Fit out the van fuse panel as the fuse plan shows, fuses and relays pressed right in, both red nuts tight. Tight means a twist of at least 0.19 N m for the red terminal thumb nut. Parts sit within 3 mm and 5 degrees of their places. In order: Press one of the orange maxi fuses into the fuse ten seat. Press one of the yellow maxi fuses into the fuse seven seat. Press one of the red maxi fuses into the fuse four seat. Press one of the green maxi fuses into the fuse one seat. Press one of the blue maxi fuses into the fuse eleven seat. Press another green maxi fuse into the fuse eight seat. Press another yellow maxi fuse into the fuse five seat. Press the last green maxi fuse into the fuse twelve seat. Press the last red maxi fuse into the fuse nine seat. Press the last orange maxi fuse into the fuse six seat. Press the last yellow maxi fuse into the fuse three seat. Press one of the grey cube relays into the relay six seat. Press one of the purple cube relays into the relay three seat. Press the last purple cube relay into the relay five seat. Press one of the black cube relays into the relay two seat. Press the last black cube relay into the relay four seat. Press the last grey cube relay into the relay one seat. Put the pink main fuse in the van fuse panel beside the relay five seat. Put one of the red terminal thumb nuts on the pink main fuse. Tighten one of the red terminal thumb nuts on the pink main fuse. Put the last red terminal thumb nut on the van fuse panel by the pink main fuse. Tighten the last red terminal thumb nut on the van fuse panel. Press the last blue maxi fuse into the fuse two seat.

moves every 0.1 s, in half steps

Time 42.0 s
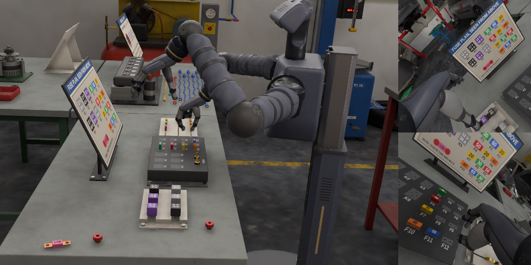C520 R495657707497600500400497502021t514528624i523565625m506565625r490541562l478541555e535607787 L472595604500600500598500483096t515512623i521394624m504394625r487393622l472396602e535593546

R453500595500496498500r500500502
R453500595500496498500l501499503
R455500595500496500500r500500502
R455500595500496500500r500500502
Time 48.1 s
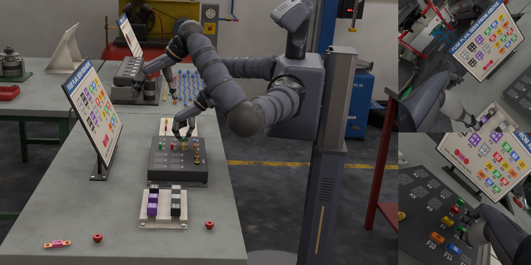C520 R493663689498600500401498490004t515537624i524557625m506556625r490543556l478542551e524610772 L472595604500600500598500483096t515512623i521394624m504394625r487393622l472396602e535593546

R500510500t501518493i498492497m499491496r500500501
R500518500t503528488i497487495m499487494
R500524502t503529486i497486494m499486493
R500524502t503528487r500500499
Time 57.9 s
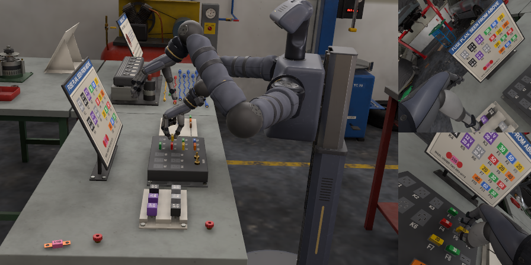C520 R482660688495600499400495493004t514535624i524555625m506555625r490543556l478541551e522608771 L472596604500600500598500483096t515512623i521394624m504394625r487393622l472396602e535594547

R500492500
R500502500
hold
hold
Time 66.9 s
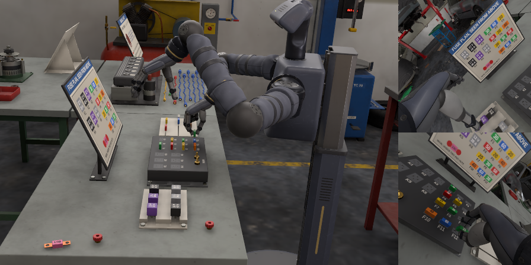C520 R504660701500600500400500495005t515537624i524557625m506556625r490542556l478542551e531607783 L472596604500600500598500483096t515512623i521394624m504394625r487393622l472396602e535594547

R500504500500498502500
R500510500500496504500
R500516500500496502500
R500516500
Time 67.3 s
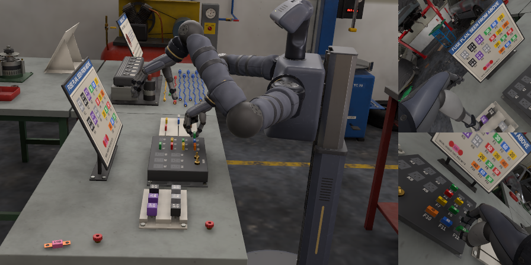C520 R503662701498600501400498493005t515537624i524557625m506556625r490542556l478542551e532608784 L472595604500600500598500483096t515512623i521394624m504394625r487393622l472396602e535594547

R500510500
hold
hold
hold
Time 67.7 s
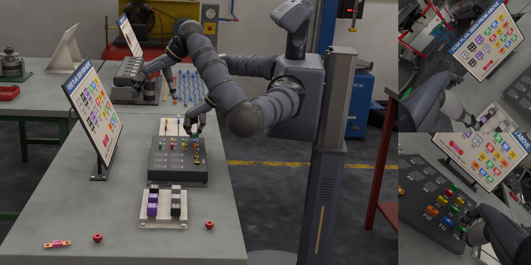C520 R503663701498600500400498493005t515537624i524557625m506556625r490542556l478542551e532609784 L472595604500600500598500483096t515512623i521394624m504394625r487393622l472396602e535594546

R500510500t502518493i498492497m499492496l501499501
R500518500t504528487i497487495m499487493
R502522500t504529487m499486493r500501500
R502524502t504528487i498486494l500500499
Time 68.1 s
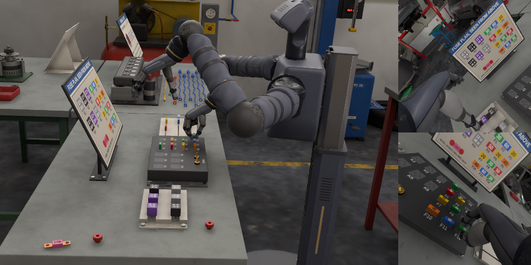C520 R503664701498600500400498493003t515538623i523557625m506556624r490542556l478541552e532610784 L472595604500600500598500483096t515512623i521394624m504394625r487393622l472396602e535593546

R500526502
R500524502
hold
hold
R500506500t503522491i497490496m500490495
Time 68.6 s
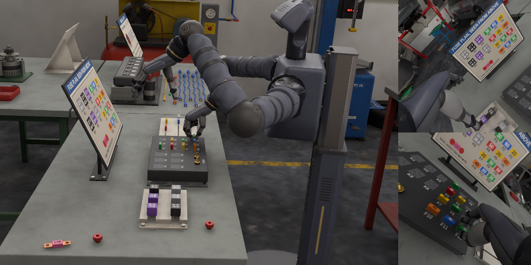C520 R503665701497600500400497493003t515538624i524556625m506556624r490543556l478541551e532611784 L473595604500600500598500483096t515512623i521394624m504394625r487393622l472396602e535594546

R500496500t501508498i499497499m500496499
R500494500t500499500i500501500m500501500
R500492500t500498500i501502500m499502500
R500480502t500498499i501503499m500503499
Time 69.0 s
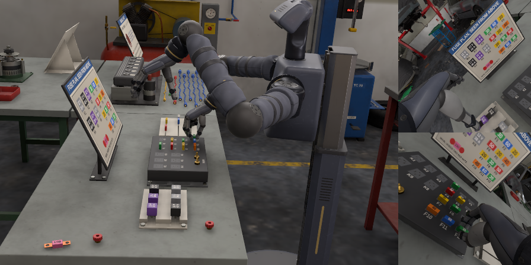C520 R503665701499600500400499493007t515535624i524558625m506557625r490543556l478541551e532610784 L472596604500600500598500483096t515512623i521394624m504394625r487393622l472396602e535594547

R495468511t500497500i500504500m500504500
R476466537t500493500i500506500m500506500r500499502l500500503
R456472563m500506501r500498506l500499503
R444482580t500496500r500499504l501498506
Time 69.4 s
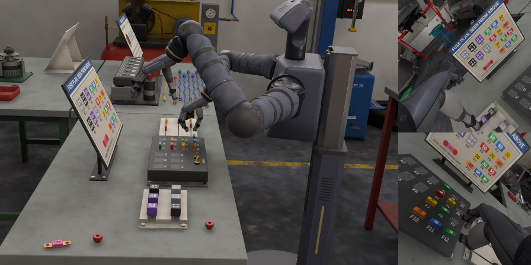C520 R498658708499600501400499493019t515530624i524564625m506563625r490542559l478541553e538605790 L472596604500600500598500483096t515512623i521394624m504394625r487393622l472396602e535594547

R438494587500502500500l500499504
R439500589500502498500i499501501r500500502l500500503
R438500587l500500502
R438500587500502500500r500500502
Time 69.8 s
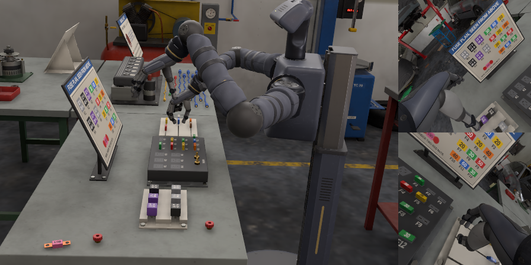C520 R485657727500600501400500493022t515528624i524565626m506565625r490541562l478540557e550603800 L472595604500600500598500483096t515512623i521394624m504394625r487393622l472396602e535594547

R440500586r500500502
R447502576498502500500r500500502l501500501
R456506563r500500502l501500501
R472512541
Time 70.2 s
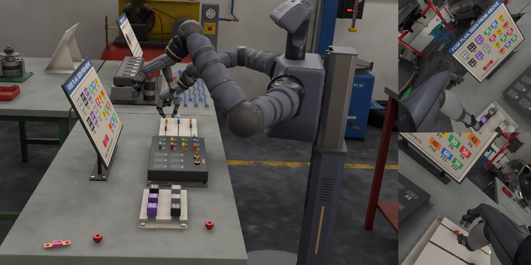C520 R475658743500600500400500495022t515528624i523565626m506565625r490541564l478539559e555602803 L472595604500600500598500483096t515512623i521394624m504394625r487393622l472396602e535594547

R484514522r500499501
R495514507r500499501
R498510502
hold
